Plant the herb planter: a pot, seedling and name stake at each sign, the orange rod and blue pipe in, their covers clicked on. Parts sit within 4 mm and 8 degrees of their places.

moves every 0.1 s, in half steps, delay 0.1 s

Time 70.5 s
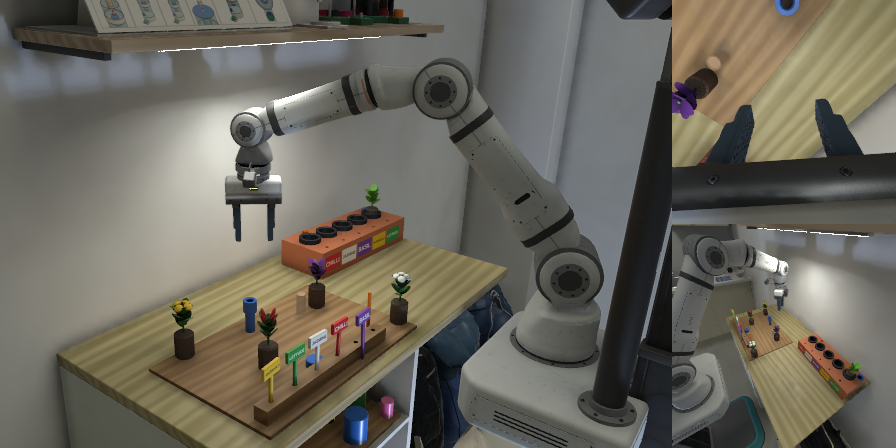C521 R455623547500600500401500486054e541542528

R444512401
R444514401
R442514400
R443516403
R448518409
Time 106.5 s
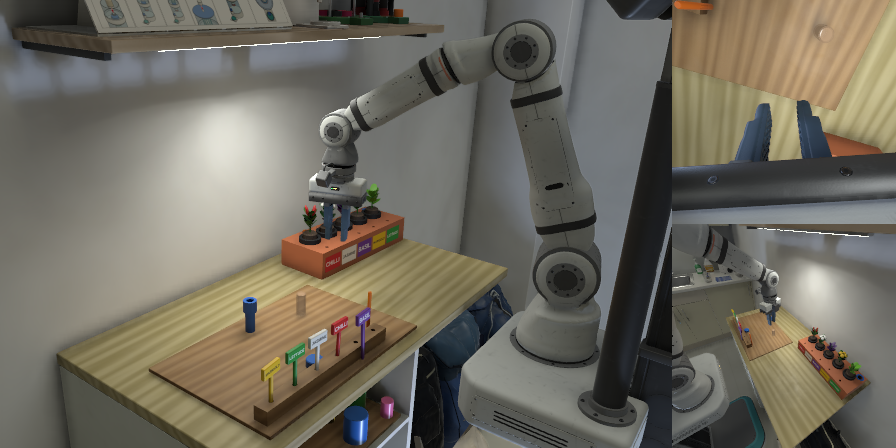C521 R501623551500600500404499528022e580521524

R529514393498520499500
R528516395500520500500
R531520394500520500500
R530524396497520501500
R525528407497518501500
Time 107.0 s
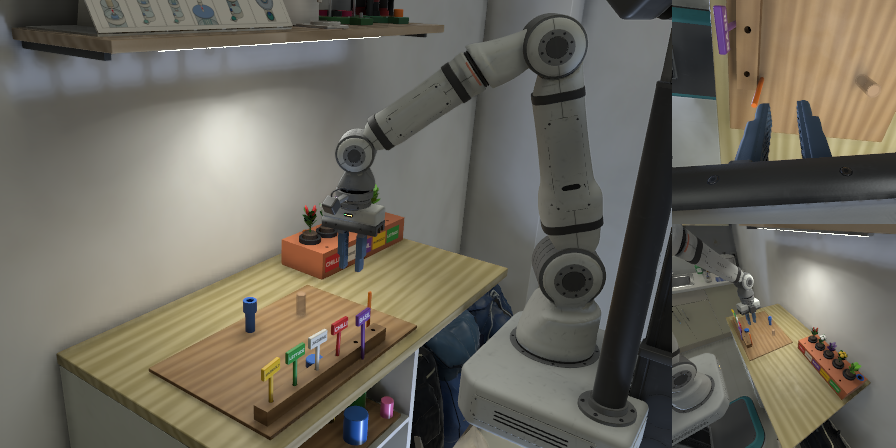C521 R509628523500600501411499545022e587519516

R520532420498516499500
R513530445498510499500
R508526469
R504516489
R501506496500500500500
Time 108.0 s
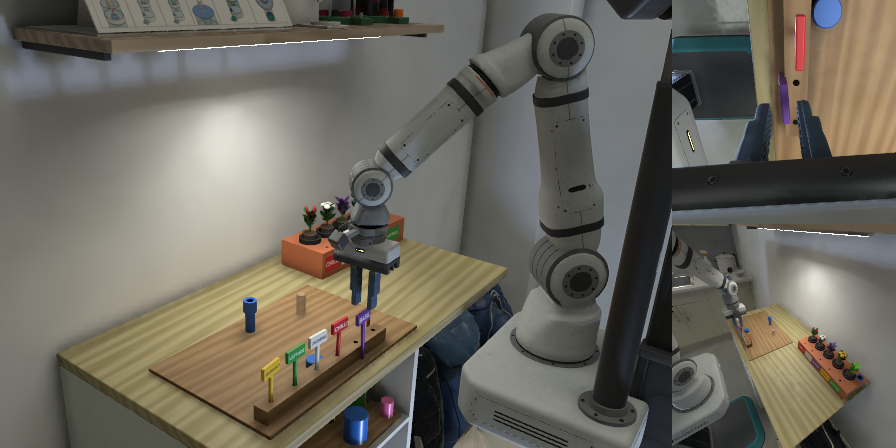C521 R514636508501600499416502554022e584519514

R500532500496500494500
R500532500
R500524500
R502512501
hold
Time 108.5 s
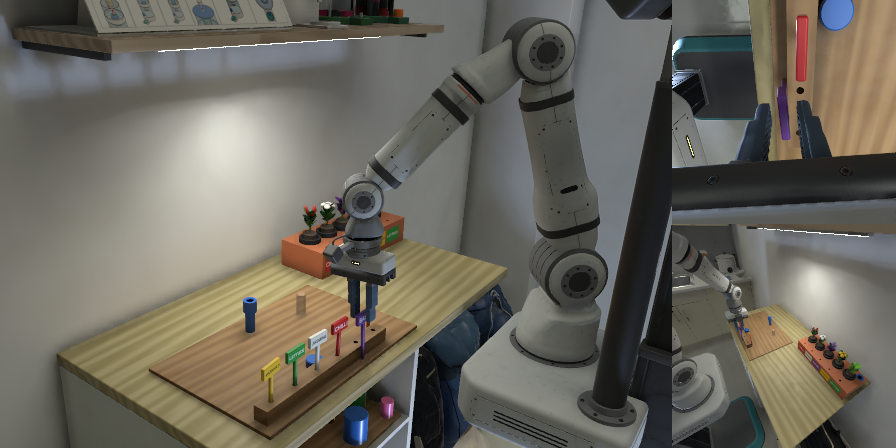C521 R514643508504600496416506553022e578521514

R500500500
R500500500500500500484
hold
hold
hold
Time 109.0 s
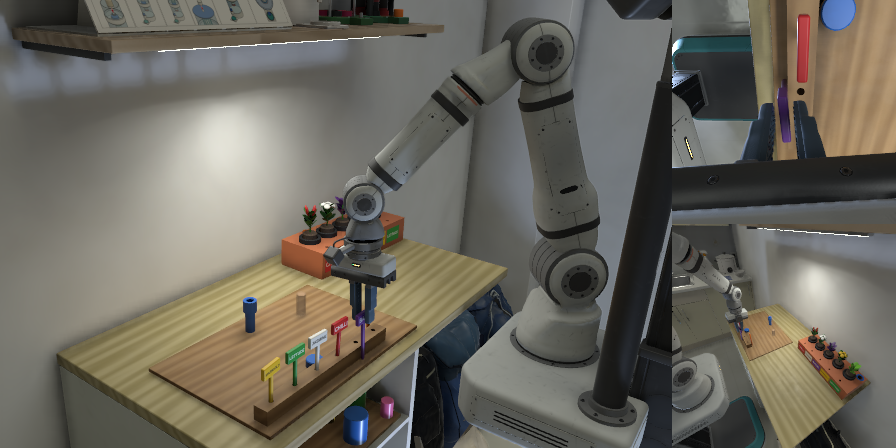C521 R514643508504600496416506553008e578521514

hold
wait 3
R500478500
R500456500
R499442502
R500444506
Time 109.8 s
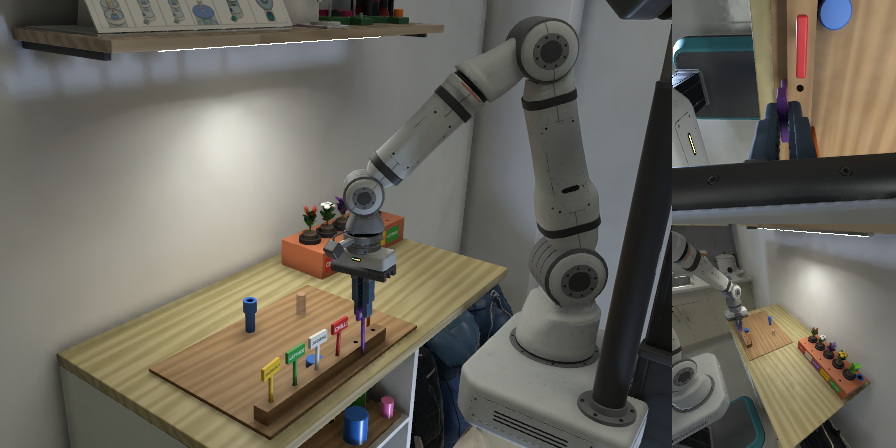C521 R514637508504600496416505553007e583519514

R498454523
R497466546500502500500
R492474576
R488478598502502501500
R481480610502502501500
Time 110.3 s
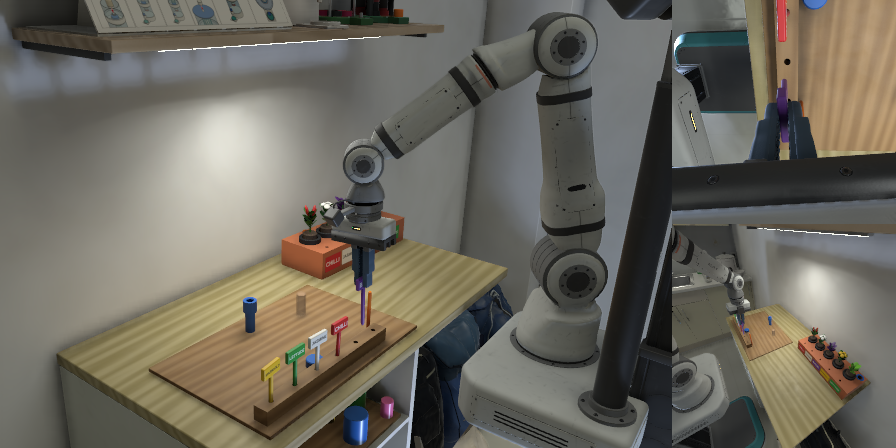C521 R513627520504600496416505554007e587518517

R475482613502504501500
R469486612
R467488614502502501500
R467490614504502501500
R467490612
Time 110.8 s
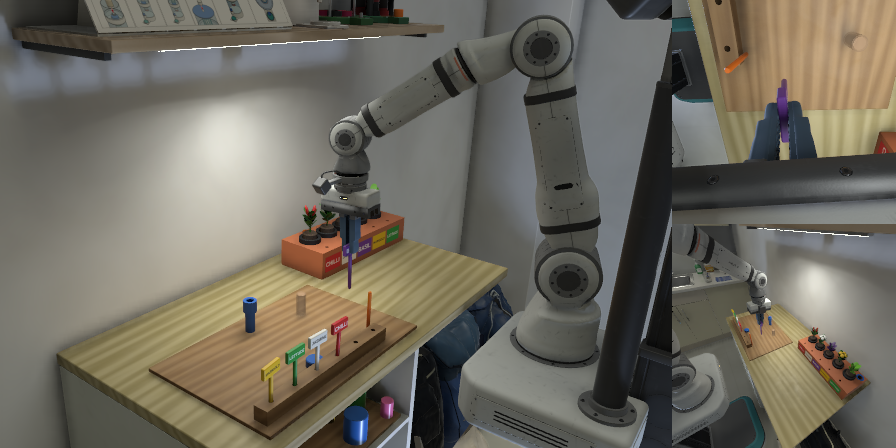C521 R505623549503600497417504556007e579521525

R469492606502502501500
R473492597502504501500
R481494583
R486494570
R488494581502502501500
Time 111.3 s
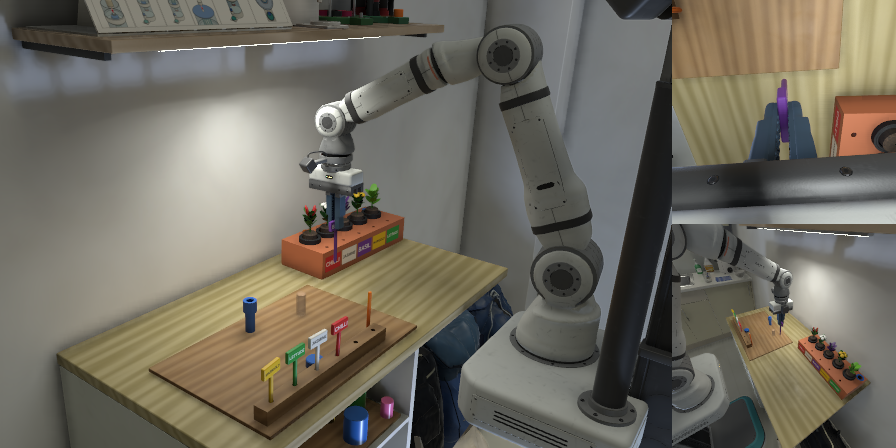C521 R499621574503600498419503558007e571525536

R489494599503502503500
R495494612503502503500
R504494615502502501500
R516494614502504501500
R527496613502504501500
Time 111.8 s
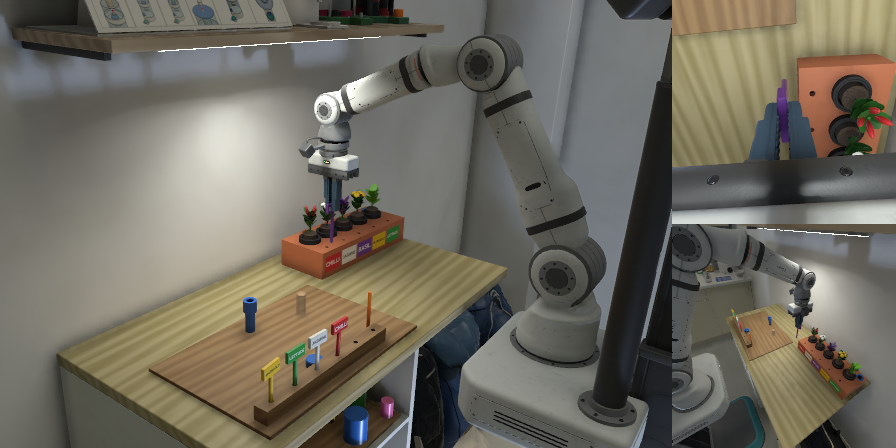C521 R498619601501600499420502560007e566532549

R542496608
R550498603502502501500
R557502591504504501500
R556504576
R544508552
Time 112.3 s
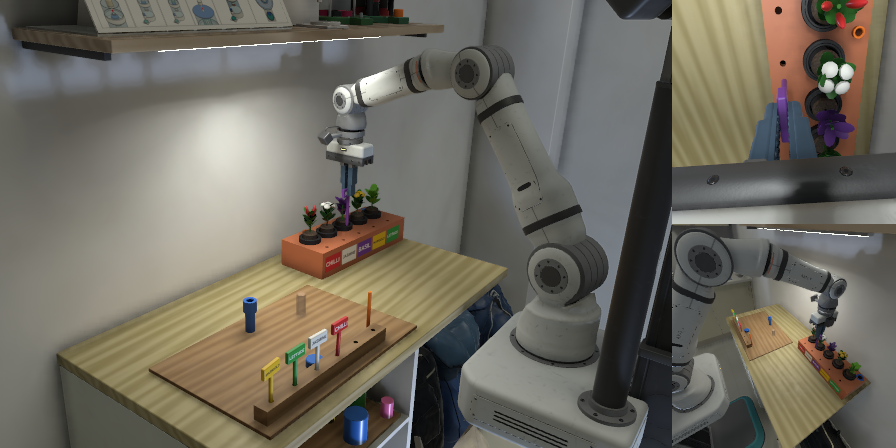C521 R510619627500600501422500562007e569536561

R529512531
R512510513
R505504504
hold
hold
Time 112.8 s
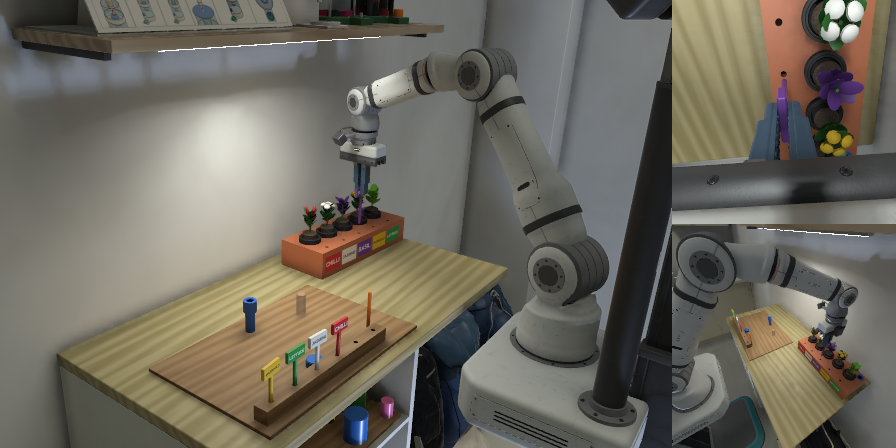C521 R515621633500600501422499562007e570537563

R500514500
R500528500
R500532500
R500524500
R500520500
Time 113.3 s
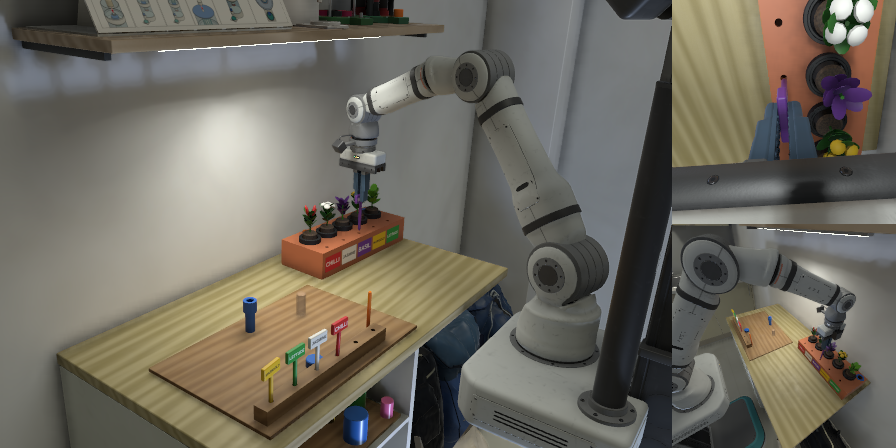C521 R515626633500600501422499562007e569538564

R501520498
R501530498
R500540500
R500550500
R500554500
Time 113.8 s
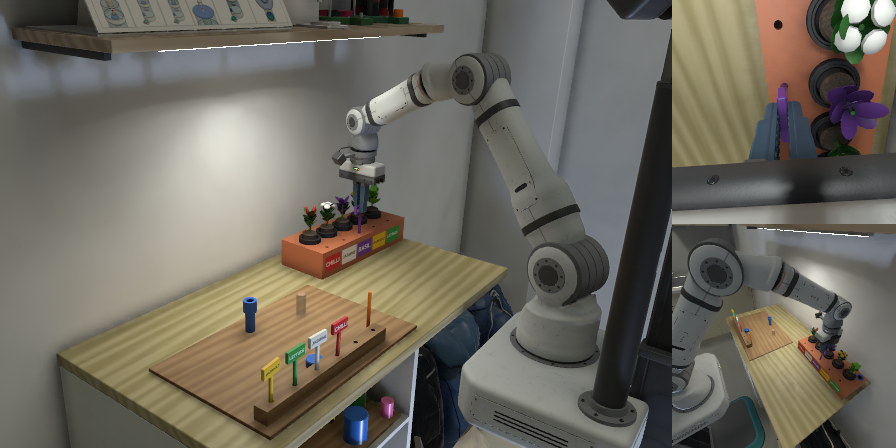C521 R515635633500600501422500562007e567540566

R501546498
R500534500
R500518500
hold
hold
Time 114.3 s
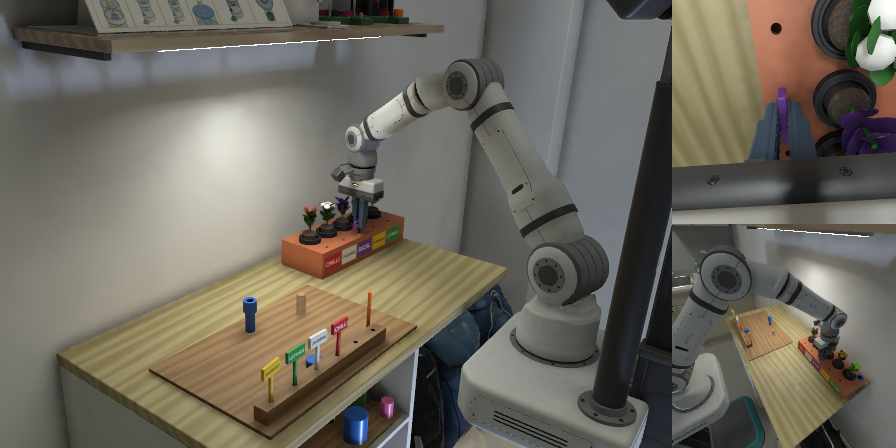C521 R515643633500600501422500562007e566542568

hold
R500500500500500500511
hold
hold
hold
hold
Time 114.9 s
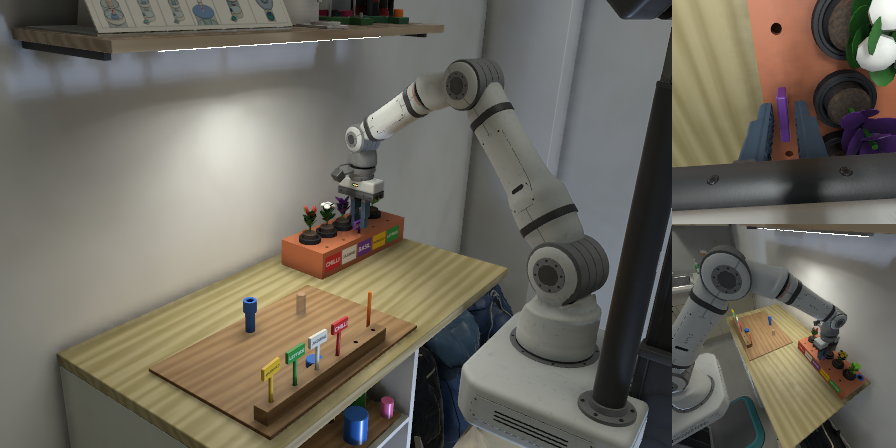C521 R515643633500600501422499562018e566542568

hold
hold
R501480496
R499460491
R495448479
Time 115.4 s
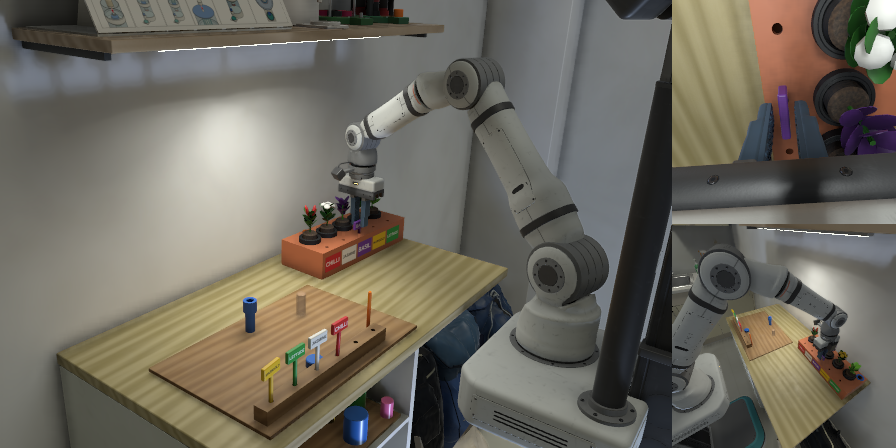C521 R515641633500600501422499562018e566542568

R493448463500500500504
R489452440
R485456417
R481464400
R477474393
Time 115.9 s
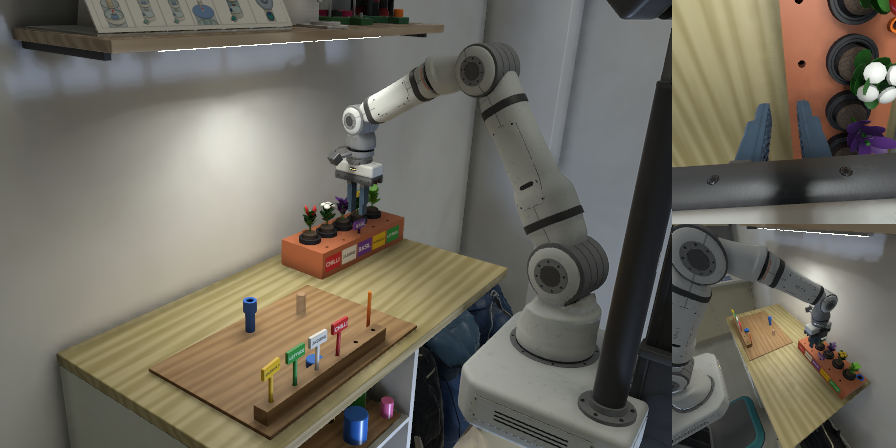C521 R512628618500600502422499562022e569534557

R477482388
R478486386
R478490384497498501500
R478494386
R478498386
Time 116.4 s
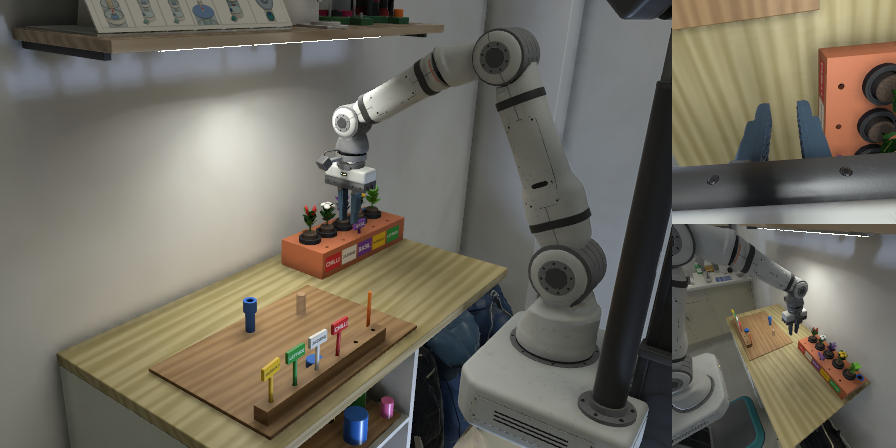C521 R506625586500600501421499562022e574525538

R478502386
R478504386
R478504386
R478504384498498499500
R478506384
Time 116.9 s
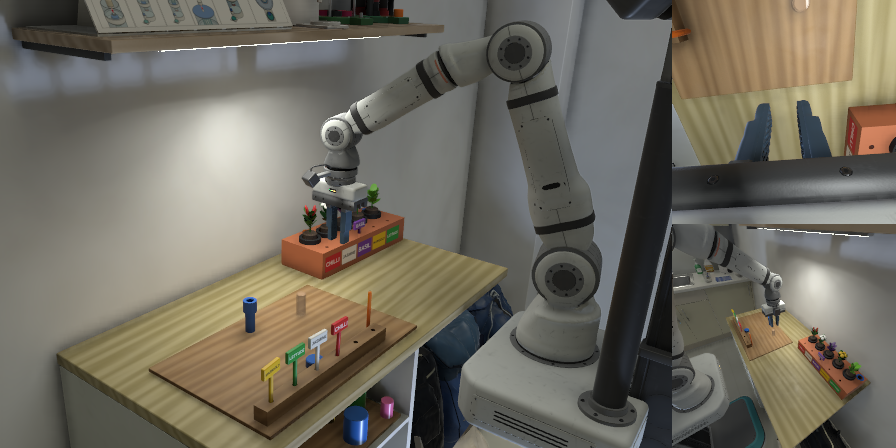C521 R500625559500600501421499562022e575523529

R478506386
R478506386
R478506386499498502500
R478508386
R478510386
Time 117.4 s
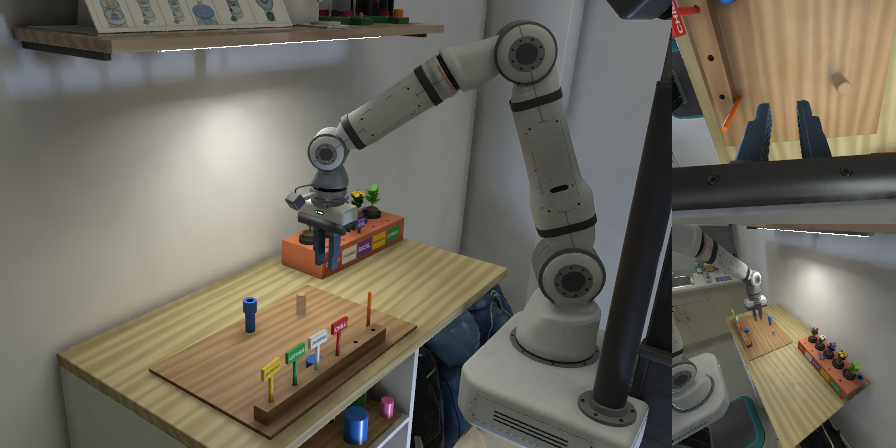C521 R495627529500600501420499560022e575522520

R477510388
R475510387
R478510386
R478512386497498501500
R477514388
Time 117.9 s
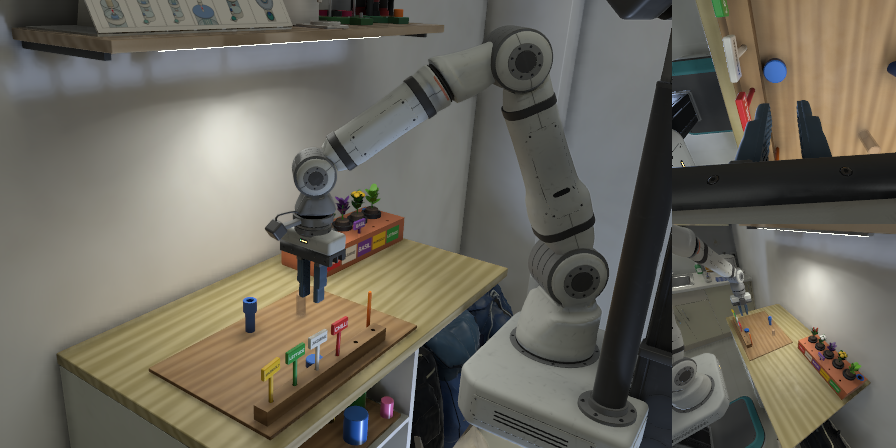C521 R489630496500600500420499560022e567525509

R479516395
R482518407
R487520433
R492518460
R496512483
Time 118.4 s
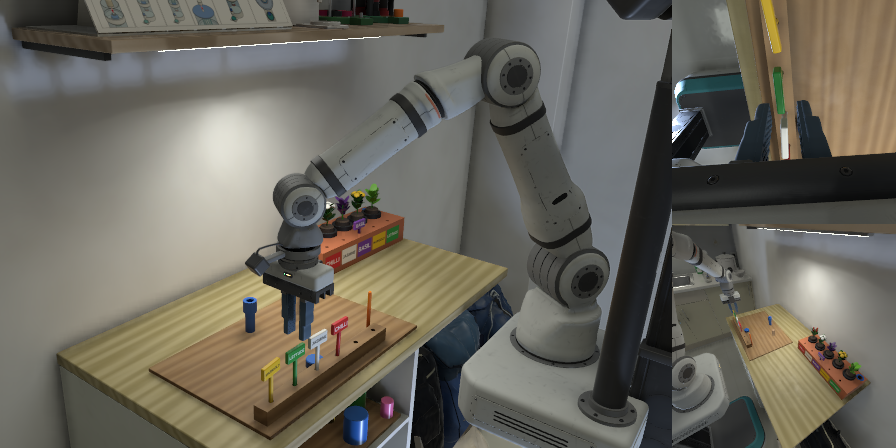C521 R485635476500600500420500560022e560529500

hold
hold
R500498500
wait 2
R500516500
R501532498
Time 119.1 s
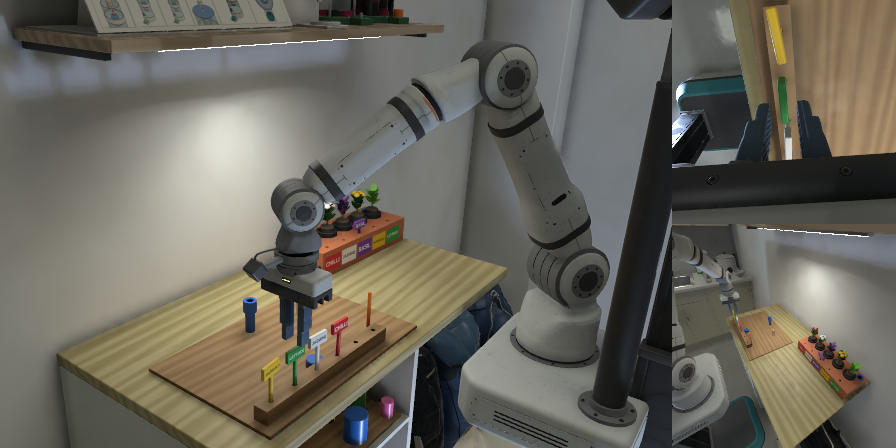C521 R484635475499600500420500560022e560530500

R501538498
R500532500
R502518501
hold
hold
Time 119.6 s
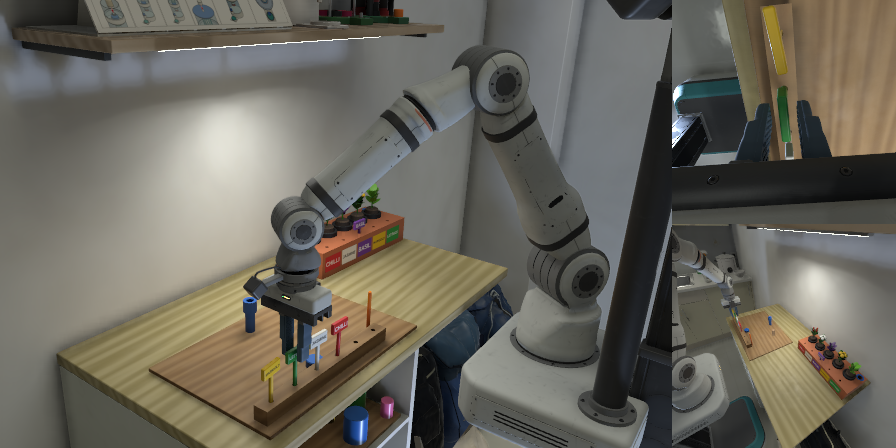C521 R484643475499600500420500560022e557531499

R500500500500500500484
hold
hold
hold
hold
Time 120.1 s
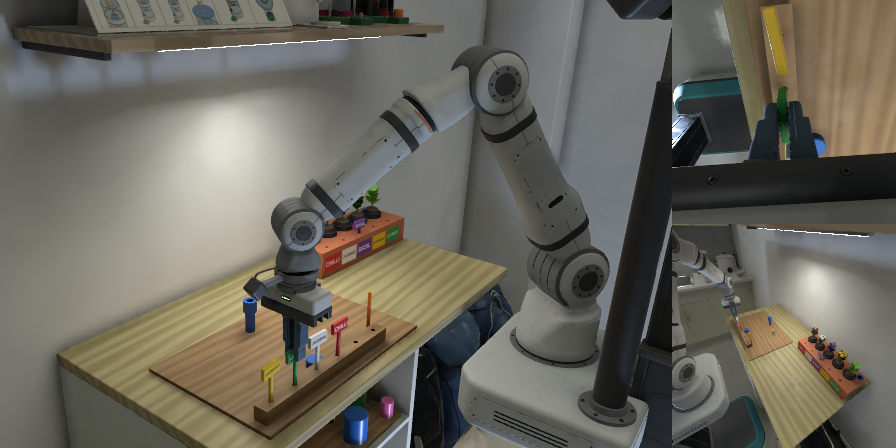C521 R484643475499600500420500560008e557531499

hold
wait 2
R500478500
R500458500
R499448502
R500450506
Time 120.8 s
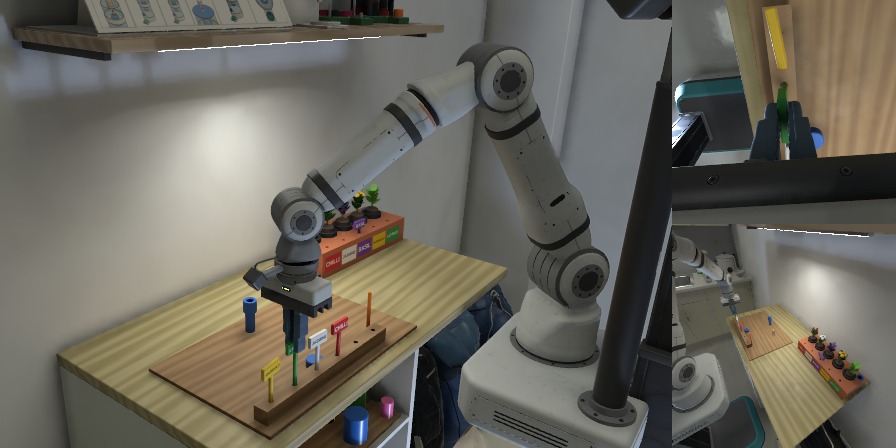C521 R485636475499600499420500560007e560530500

R498460523
R497470546
R494478575
R497480595
R501482608
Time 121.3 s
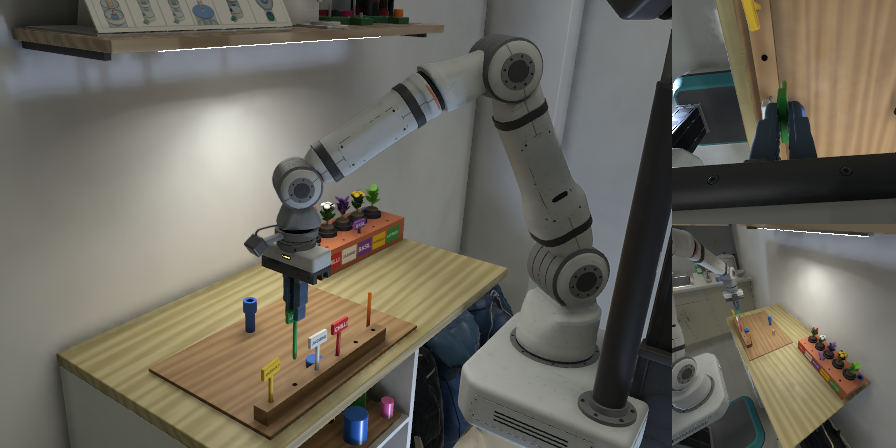C521 R484629486499600499420500559007e563527504

R504484611
R508486612
R512488612
R515488611
R518490608
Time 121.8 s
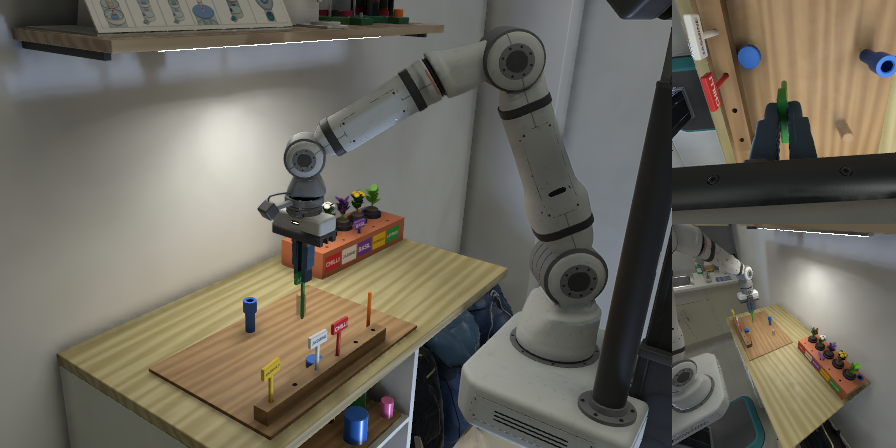C521 R486625518499600499420500560007e569524516

R523492607501502498500
R526492609
R528492610
R531492609
R534492606
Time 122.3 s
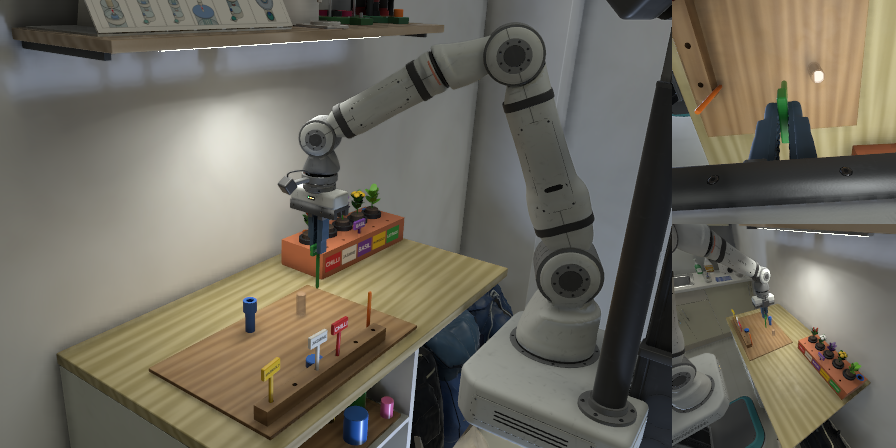C521 R493623547500600499420500560007e572523525

R536494606
R537494604
R539494605
R541494604
R541494604503502499500
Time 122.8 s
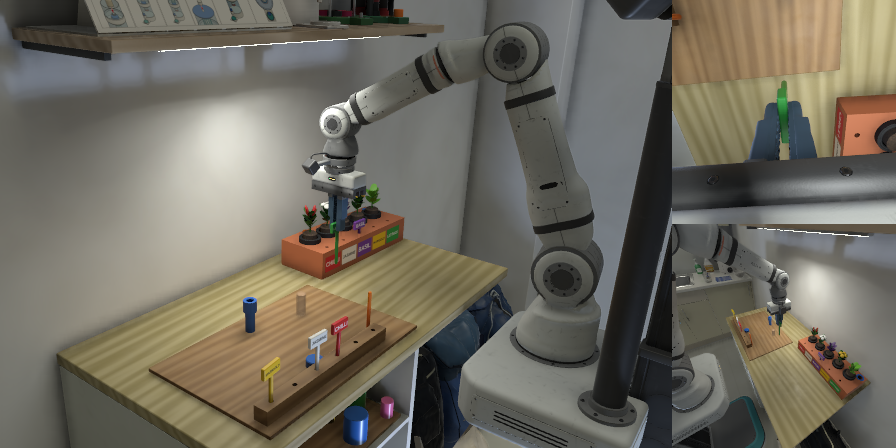C521 R502621574500600499420500560007e575523533

R541492604
R542492602
R544494603
R544494603
R544494603
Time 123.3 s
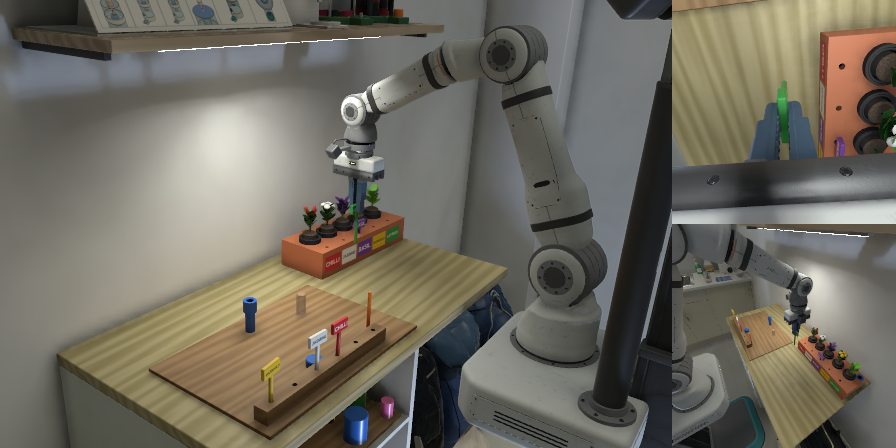C521 R513619601500600500421500561007e576526543

R544496603
R544496603
R542496602
R541496604
R540498606502502501500
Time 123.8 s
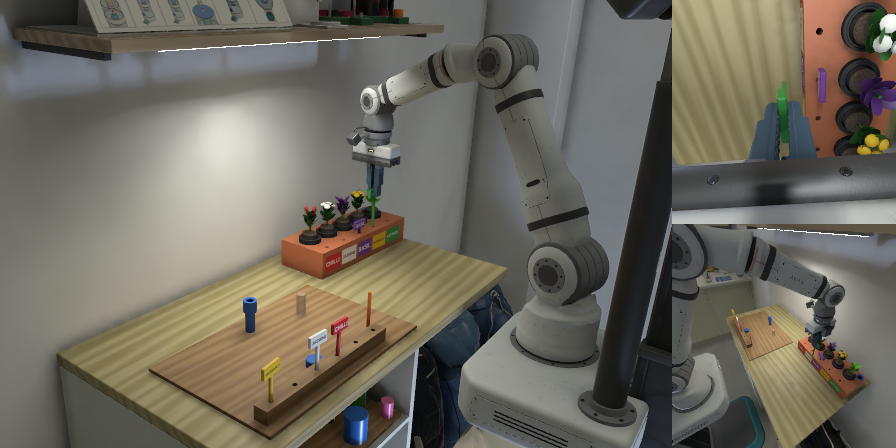C521 R525618628500600500421500561007e576531557

R539500605
R537502603
R531504596
R527508586
R519512561
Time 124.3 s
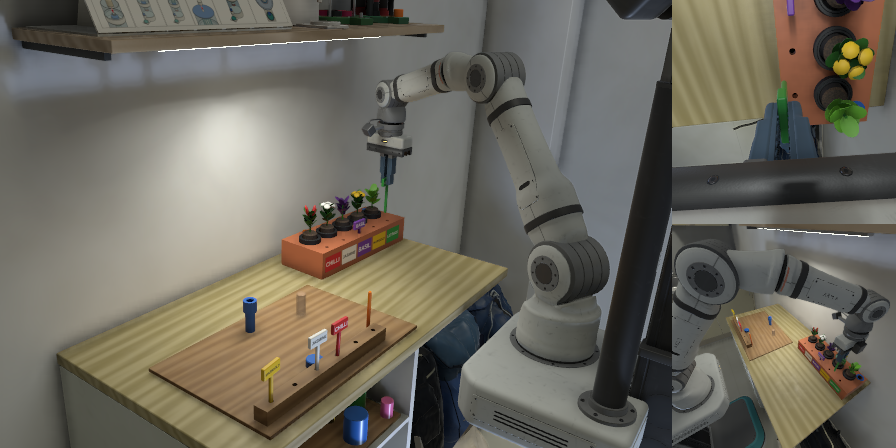C521 R533619654500600501421499561007e576541574

R511514539
R504508517
hold
hold
hold
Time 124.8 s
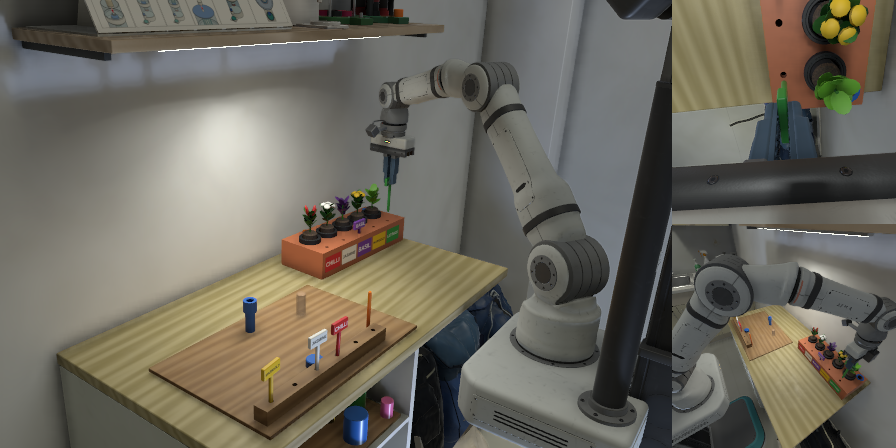C521 R535621659500600501421499561007e576545578

R500516500
R500530500498500499500
R500532500
R500524500
R501518498
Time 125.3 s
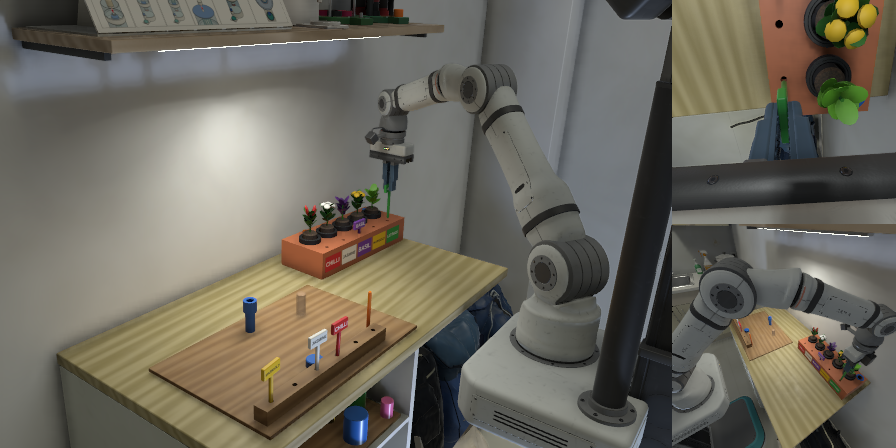C521 R535626659500600500421500561007e575546579

R501520498
R500530500
R500540500
R500550500
R500554500
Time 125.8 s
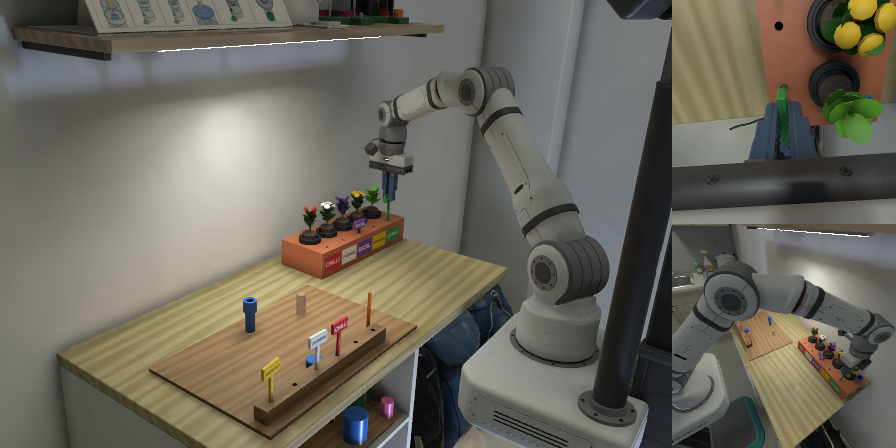C521 R535634659500600500421500561007e575547580

R500546500
R501534498
R501518498
R500506500
hold
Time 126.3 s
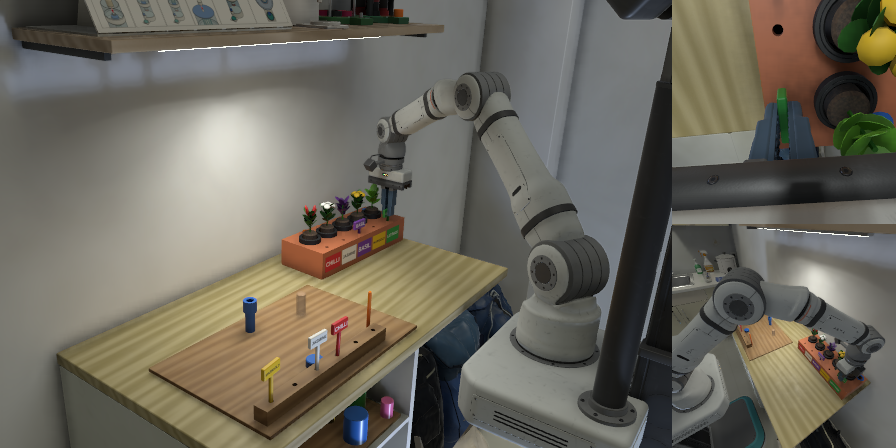C521 R535643659500600500421500561007e574550583

hold
R500500500499500502511
hold
hold
hold
hold
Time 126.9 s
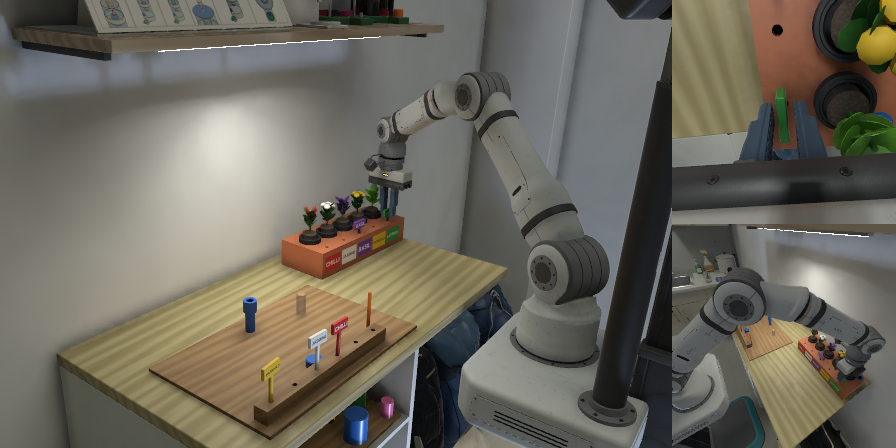C521 R535643659499600500421500561018e574550583

hold
hold
hold
R501482498
R498466493
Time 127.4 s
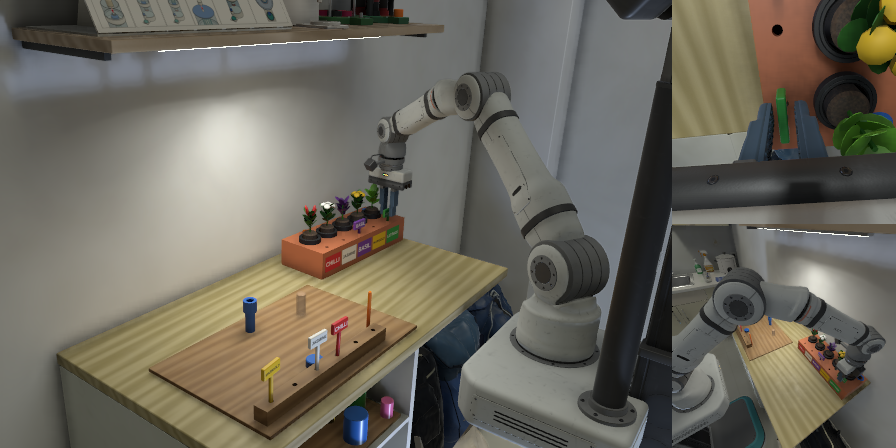C521 R535642659499600500421500561018e574550582

R493454478
R489454461500498500504
R481456439
R475460420
R471468403500498500500
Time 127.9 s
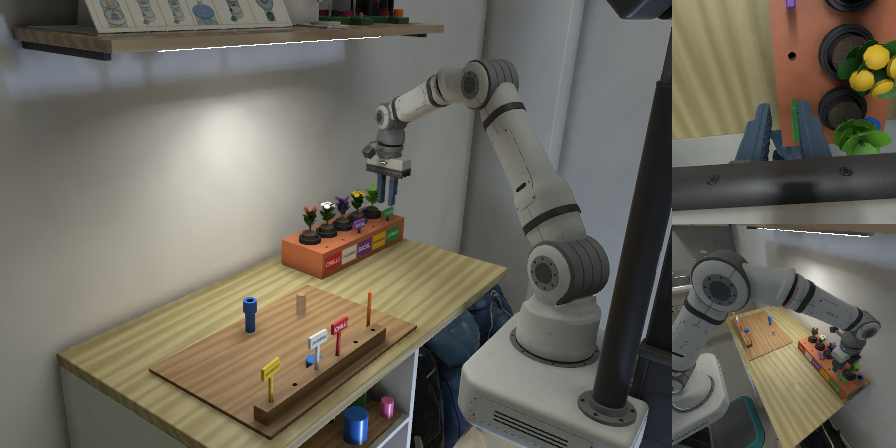C521 R531631647499600500421499561022e575540572

R468476395
R467482393498498499500
R467486393498498499500
R467490391498498499500
R467492391500498500500
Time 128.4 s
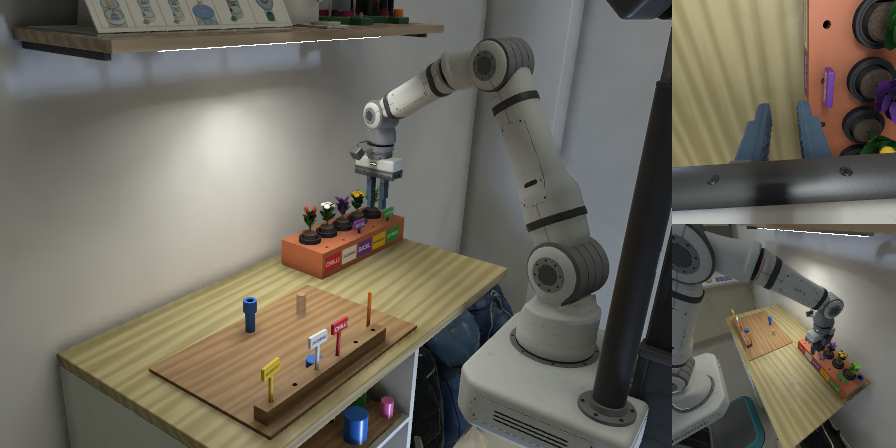C521 R524627622500600500420500559022e576531557

R467496391500498500500
R469498393
R469500393498496499500
R467500393
R467500391
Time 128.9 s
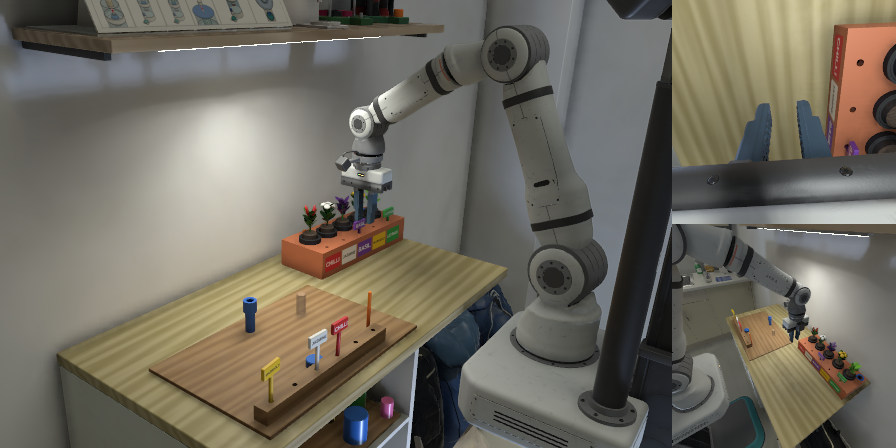C521 R514626591500600500418500557022e577524539

R467502391499498502500
R467502391
R467502393498498499500
R467502393498498499500
R467504393
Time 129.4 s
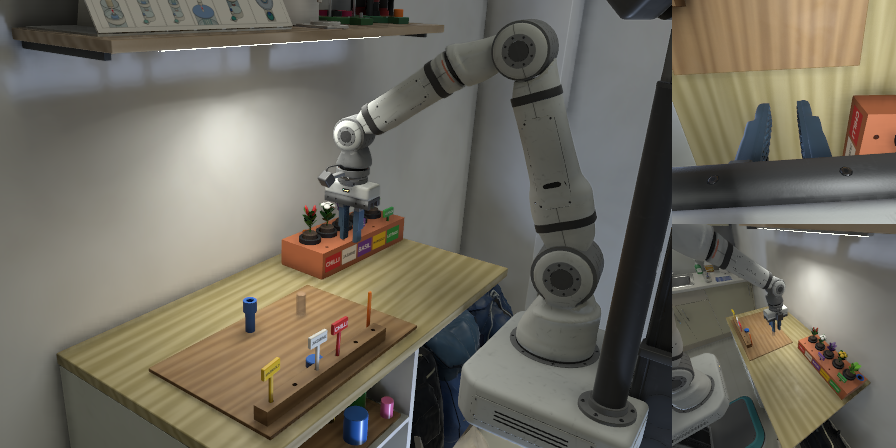C521 R506627562500600500417500556022e578522529

R467504391499496502500
R467502391
R465502392
R465502392498498499500
R465504392
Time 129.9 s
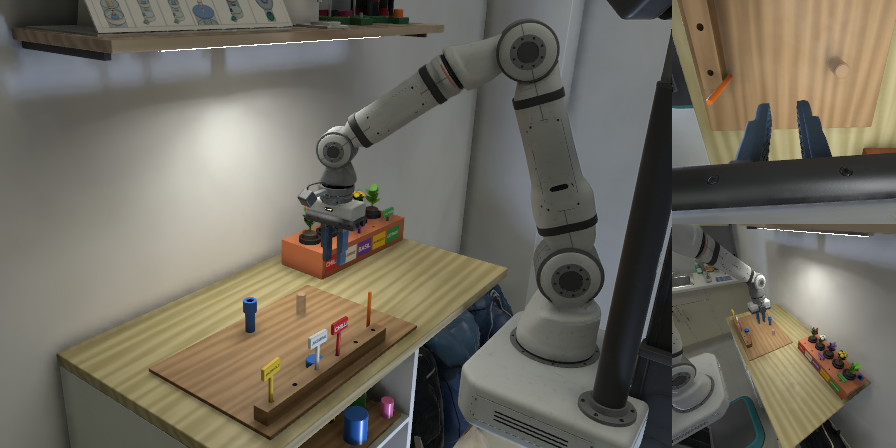C521 R497628534500600500416500554022e575522521

R467504393499498502500
R467504391499498502500
R467504393
R465506392498496499500
R467506393
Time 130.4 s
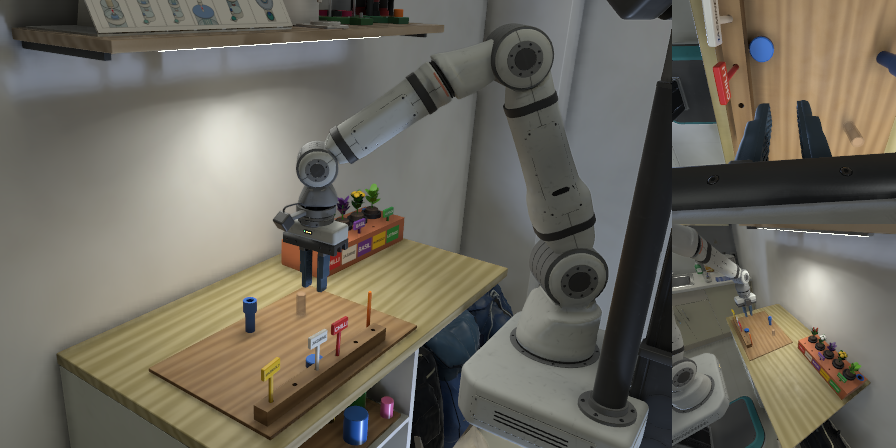C521 R489629505500600500415500552022e568524512

R467506391
R467508391499498502500
R467510393
R468512395500498500500
R469514402498498499500
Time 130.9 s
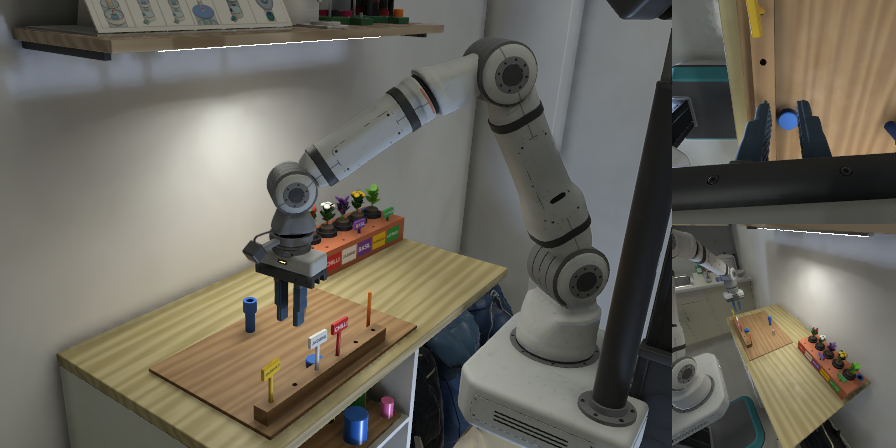C521 R480631477500600500414500551022e559530501

R473516414
R481516439497498501500
R489516461
R496510483
R498504493500500500500
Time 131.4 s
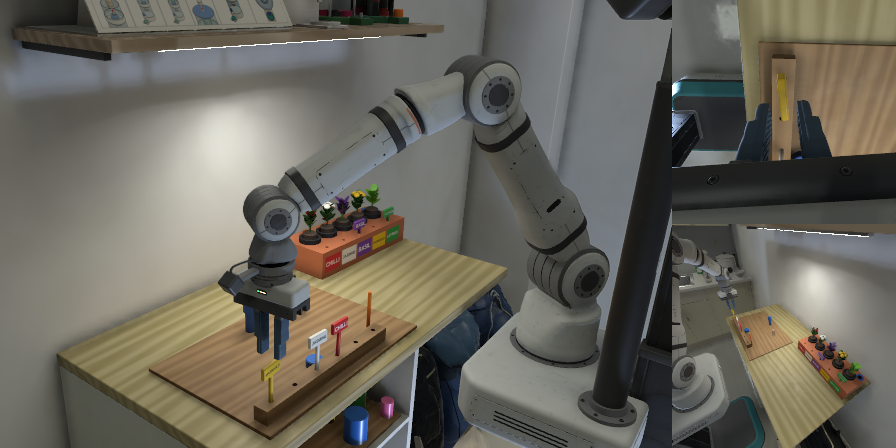C521 R476635463500600499413500550022e553535494

hold
hold
R500516500
R500532500
R500538500
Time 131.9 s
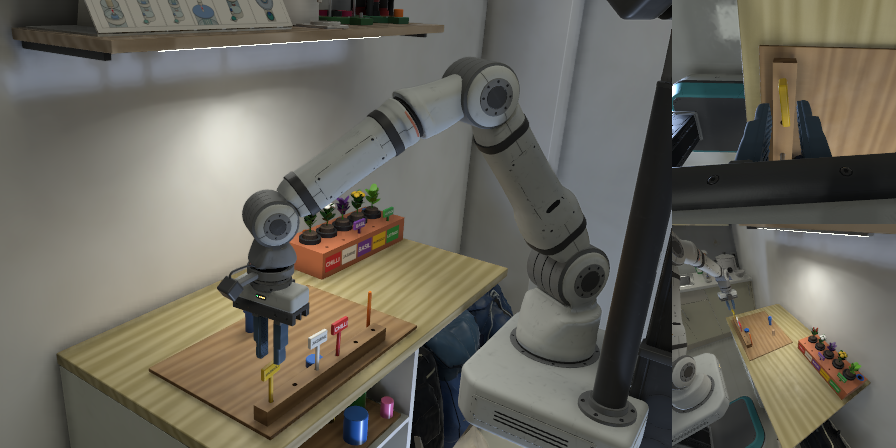C521 R476637462500600499413500550022e552536494

R500530500
R502518501
hold
hold
R500498500499502502484
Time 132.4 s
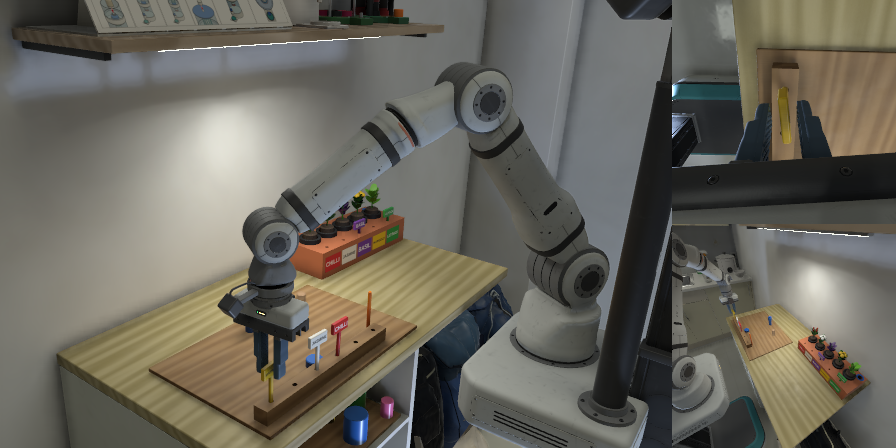C521 R476643462500600499413500550022e550537493

hold
R500500500500500500500
hold
hold
hold
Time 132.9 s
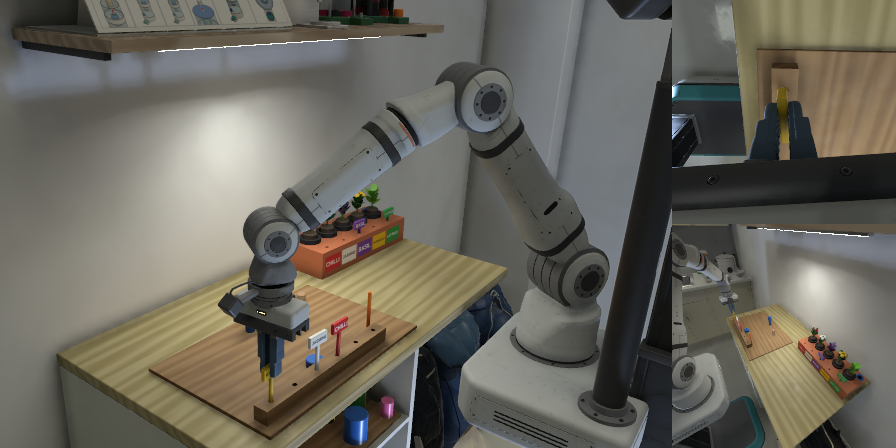C521 R476643462499600499413500550007e550537493

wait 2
R500480500
R500458500
R500444500
R500444504
R504454517
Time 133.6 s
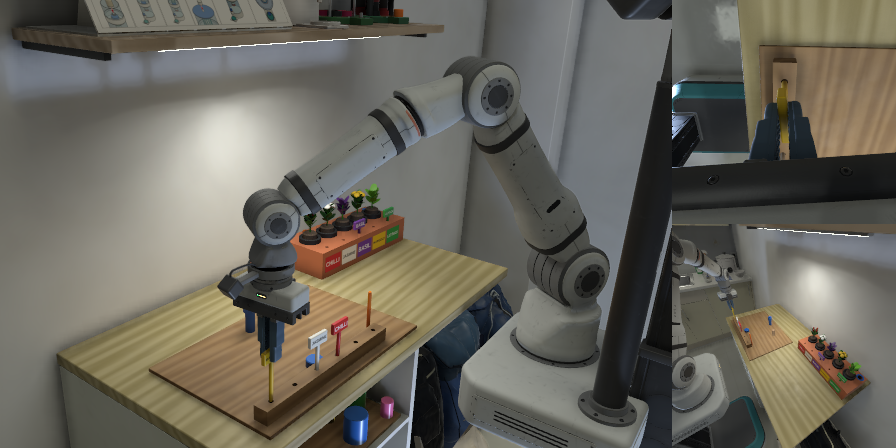C521 R476633463499600499413500550007e553534494

R511468537
R520476566500502500500
R523480589
R529482601500502500500
R532484605
